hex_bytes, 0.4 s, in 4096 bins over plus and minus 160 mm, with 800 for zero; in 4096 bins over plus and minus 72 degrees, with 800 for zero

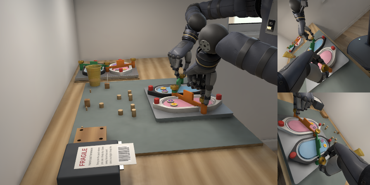R 163 288 1018, 1 100 1, -79 1 -62, 11, tips 14 28 124, 15 65 125, 6 44 64, -10 41 57, -21 40 52. L 193 288 747, 0 100 0, 1 0 -100, 11, tips 16 -29 124, 16 -66 125, 7 -44 64, -9 -41 57, -21 -40 52. Base. Camera 360, -1 33 94, 100 3 0

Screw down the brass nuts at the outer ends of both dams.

7FA7FE7F97F980ABCFFFF8008008008008008008008008007F48097F77FA8107F98038018018057FFBD2FFF8008008008008008008007F37ED7F97E17ED800800800800800800
